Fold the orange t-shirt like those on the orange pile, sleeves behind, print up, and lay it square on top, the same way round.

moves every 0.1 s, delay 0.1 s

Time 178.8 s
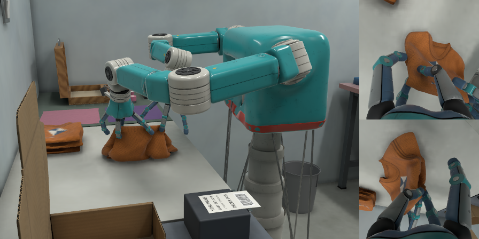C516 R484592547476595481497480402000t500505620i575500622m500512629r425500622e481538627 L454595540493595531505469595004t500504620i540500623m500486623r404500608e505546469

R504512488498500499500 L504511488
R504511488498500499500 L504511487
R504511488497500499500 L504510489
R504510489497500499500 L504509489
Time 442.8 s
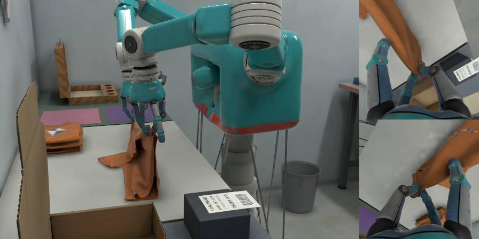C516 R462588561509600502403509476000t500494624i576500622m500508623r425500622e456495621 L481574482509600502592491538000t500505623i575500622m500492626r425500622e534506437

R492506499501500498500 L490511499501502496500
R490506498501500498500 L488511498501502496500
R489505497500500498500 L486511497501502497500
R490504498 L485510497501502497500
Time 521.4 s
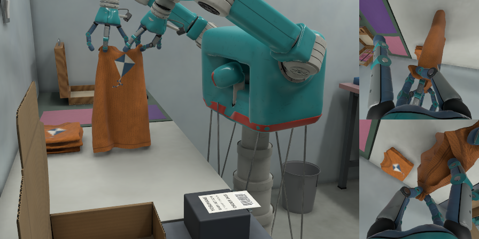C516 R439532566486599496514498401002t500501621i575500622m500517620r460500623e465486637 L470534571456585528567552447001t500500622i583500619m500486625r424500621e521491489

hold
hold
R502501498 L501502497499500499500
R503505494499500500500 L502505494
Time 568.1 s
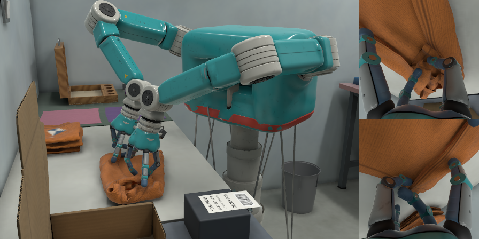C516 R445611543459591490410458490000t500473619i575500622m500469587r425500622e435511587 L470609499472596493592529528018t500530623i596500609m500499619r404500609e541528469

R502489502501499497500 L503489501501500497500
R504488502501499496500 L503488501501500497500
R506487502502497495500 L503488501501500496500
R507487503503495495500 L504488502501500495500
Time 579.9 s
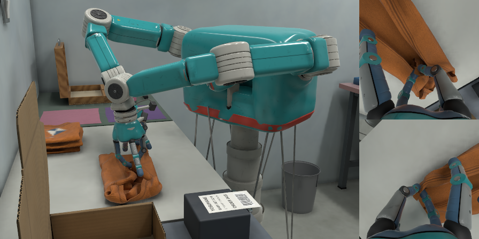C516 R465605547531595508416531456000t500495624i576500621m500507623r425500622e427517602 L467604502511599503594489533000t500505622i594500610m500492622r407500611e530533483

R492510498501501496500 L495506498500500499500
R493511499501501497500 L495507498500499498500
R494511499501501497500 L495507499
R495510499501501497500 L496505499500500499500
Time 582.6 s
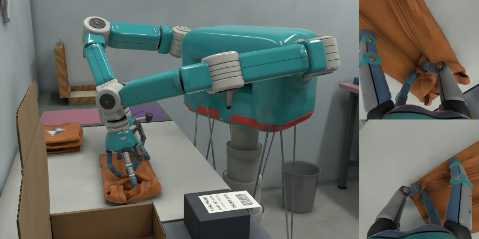C516 R464613547536593509417537459000t500495624i576500621m500507623r425500622e426524600 L463610501514599503593486533018t500515623i594500610m500483622r406500611e525539492

hold
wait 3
Rt500506493m500490492
Rt500491499m500507500
Rt500491499
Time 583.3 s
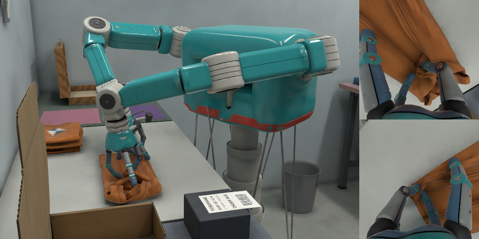C516 R464613547536593509417537459000t500494624i576500621m500507622r425500622e426524600 L463610501514599503593486533023t500515623i594500610m500479623r406500611e525539492

Rm500507500
Rm500507500
Rm500508500
Rm500509501
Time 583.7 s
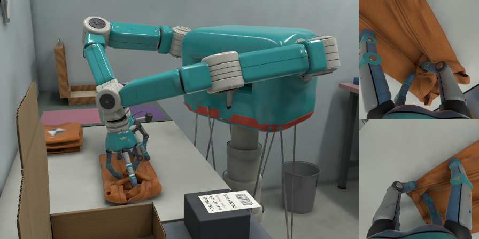C516 R464613547536593509417537459014t500486623i576500621m500513621r425500622e426524600 L463610501514599503593486533023t500515623i594500610m500479623r406500611e525539492

Rm500510502
Rm500510502
Rm500508501
Rm500505500
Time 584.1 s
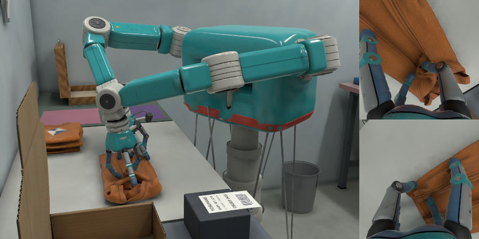C516 R464613547536593509417537459023t500485623i576500621m500522623r425500622e426524600 L463610501514599503593486533023t500515623i594500610m500479623r406500611e525539492

hold
hold
hold
R500496501500500501500 L500496500
R500494500 L500494500500501500500
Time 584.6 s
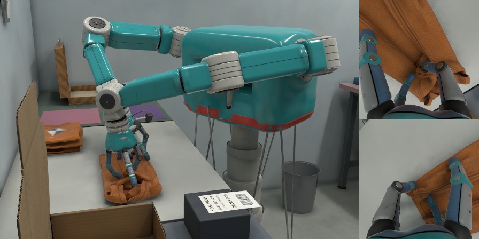C516 R464613547536593509417537459029t500485623i576500621m500528623r425500622e426524600 L463610501514599503593486533023t500515623i594500610m500479623r406500611e525539492

R499492500499500502500 L500492500
R499491500499500502500 L501491500500502501500
R498489500499500502500 L501489500500502502500
R497488500499500502500 L501488500500502502500
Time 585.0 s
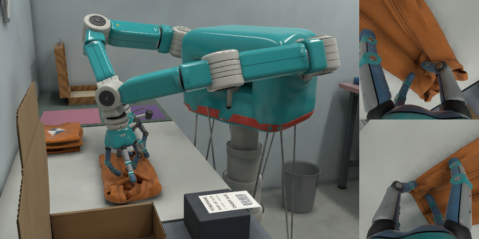C516 R464610547534594508416534459030t500485623i576500621m500528623r425500622e426522601 L463607500514599503594486532023t500515623i594500610m500479623r406500611e526538491

R496487500499498503500 L501488500500504502500
R496486499498496504500 L502488500500506503500
R494486497497494505500 L505488499500507503500
R492486497497492506500 L508488497499508504500
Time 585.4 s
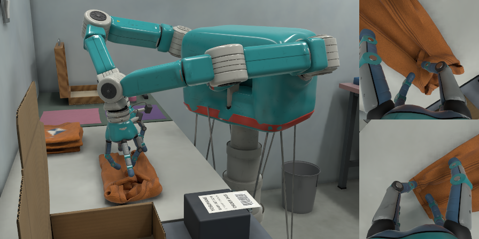C516 R462605547530595507415530455030t500485623i576500621m500528623r425500622e427517602 L463603500510599503596490526023t500515623i594500610m500479623r406500611e527534487

R490486497497491506500 L511488496499508504500
R489486497497492505500 L513488495500508504500
R489487496497493504500 L513490494500508503500
R489488496497494504500 L513491495500507503500
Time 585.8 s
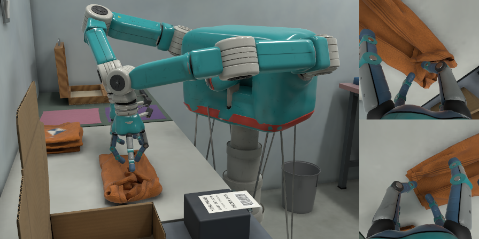C516 R458600545522597506419521445030t500485623i576500621m500528623r425500622e427513603 L466599498505600501599495516023t500515623i594500610m500479623r406500611e533528479

R490489497497494504500 L512492496500505503500
R492490497498495503500 L510492496500504502500
R496494498499498502500 L506495498499503501500e505493495
hold
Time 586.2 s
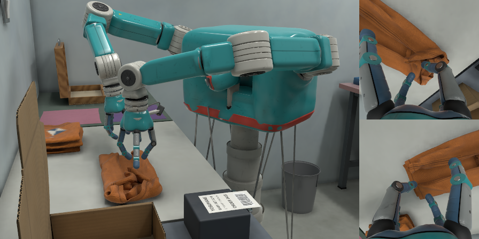C516 R453595543515599504424514437030t500485623i576500621m500528623r425500622e428511604 L472595496500600500600500506023t500515623i594500610m500479623r406500611e539525473

L501499500500500500500
hold
hold
L500498501
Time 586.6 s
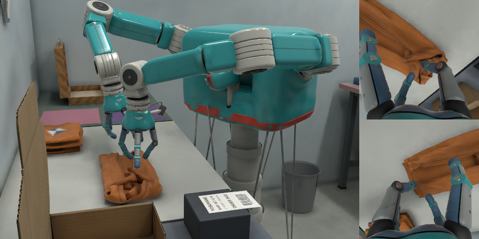C516 R452595543514599504424513437030t500485623i576500621m500528623r425500622e428510604 L472595495500600500600500505023t500515623i594500610m500479623r406500611e539524472

hold
hold
R501498501
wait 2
R501499500
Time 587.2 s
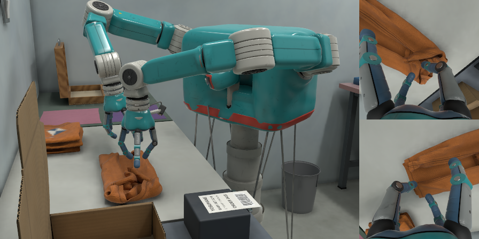C516 R452595543514599504424513437030t500485623i576500621m500528623r425500622e428510604 L472595495500600500600500505023t500515623i594500610m500479623r406500611e539524472

Rt500493500i495500501m500493500r487500493
Ri483500505r485500491
Ri483500505m500494500
Ri484500504r493500495
Ri489500502
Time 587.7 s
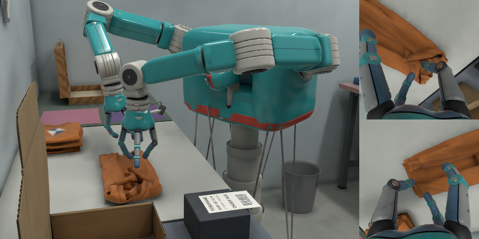C516 R452595543514599504424513437030t500479623i562500626m500522623r412500614e428510604 L472595495500600500600500505023t500515623i594500610m500479623r406500611e539524472

Ri492500500
Ri494500500
Ri494500499
Ri494500499
Ri495500499
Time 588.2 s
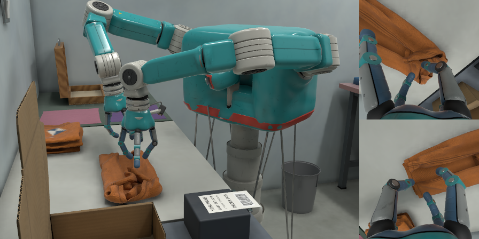C516 R452595543514599504424513437030t500478623i551500626m500522623r410500613e428510604 L472595495500600500600500505023t500515623i594500610m500479623r406500611e539524472

Ri495500499
Ri495500498
Ri495500498
R499498498499498500500i495500498 L502498500500499500500t500507500i502500498r497500497
R497496494498495501500 L504499499499497501500
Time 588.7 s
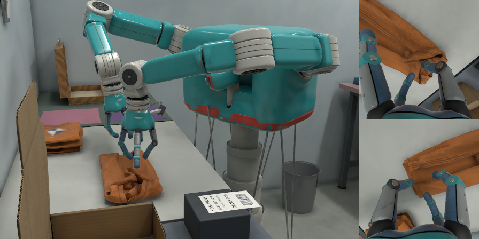C516 R452595543514599504424513437030t500478623i543500624m500522623r410500613e428510604 L472595495500600500600500505023t500515623i594500610m500479623r406500611e539524472

R495495490498492501500 L505499498499496502500
R494494486498491501500 L506499498499495502500t500502500r498500498
R493495485497490501500 L506500498499494502500
R493495483496489502500 L506500497498494503500
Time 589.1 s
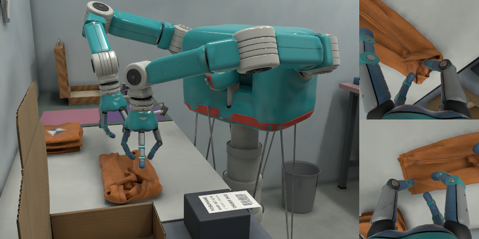C516 R450593538513599502432510427030t500478623i540500623m500522623r410500613e428511602 L474595494498600499599503512030t500522623i596500608m500479623r406500611e541523471

R493495482496488502500 L507500497498493503500
R494495480496487502500e505502487 L508500497498492503500r498500498
R494496478496486502500e506503484 L508501497498492503500
R495496477496486502500 L508501497498492503500
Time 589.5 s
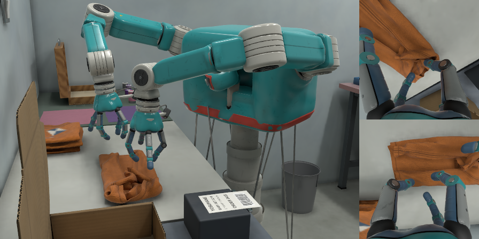C516 R446592529510599499447504415030t500478623i540500623m500522623r410500613e429512597 L477596493493600495597508522030t500522623i596500608m500479623r407500611e544522468

R496497476495485502500 L507500496498491503500r498500498e505493497
R498498476495484502500 L507502497498491504500
R500498475495484502500 L507501497498491504500r498500498
R501499475495484502500 L507502497498491504500r498500498
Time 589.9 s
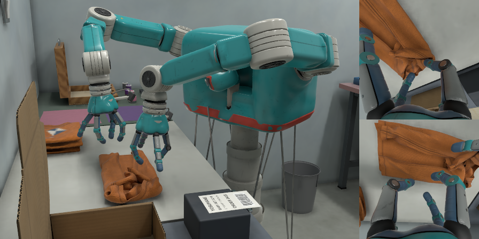C516 R445591518508599494468497405030t500478623i540500623m500522623r410500613e432515590 L480597491489599491593514535030t500522623i596500608m500479623r408500612e547520466

R503499475495484503500 L506502497498491504500r498500498
R505500475496485503500 L506502497499490504500
R506501474496485503500 L506502497499490504500
R507503473496485503500 L506503498499491504500
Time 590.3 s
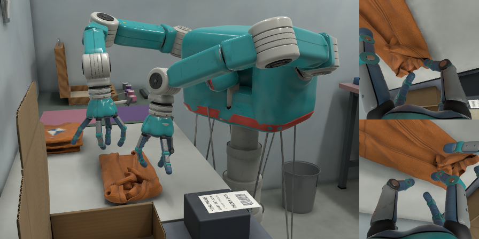C516 R446591507507599490492491401030t500478623i540500623m500522623r410500613e435519583 L482599489485598487586520548030t500522623i596500608m500479623r410500614e549519464

R508504473496486503500e515509477 L505503498499491504500r496500497
R509505473496486503500e516510477 L505503498499491503500
R509506474496487502500e516512480 L505502498499491503500
R509508475497487502500 L504503499499492504500r497500497
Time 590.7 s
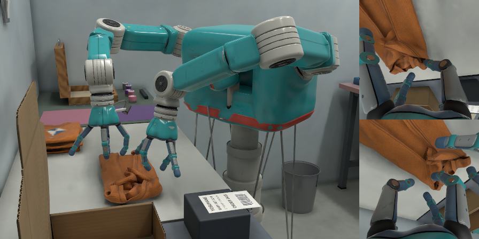C516 R448593496505599487512486402030t500478623i540500623m500522623r410500613e442524573 L484600488482597483578524557030t500522623i596500608m500479623r408500613e550518463

R507505481498490502500 L502501499499494503500r497500497
R505502492 L502500500500497501500r497500497
hold
R500499501
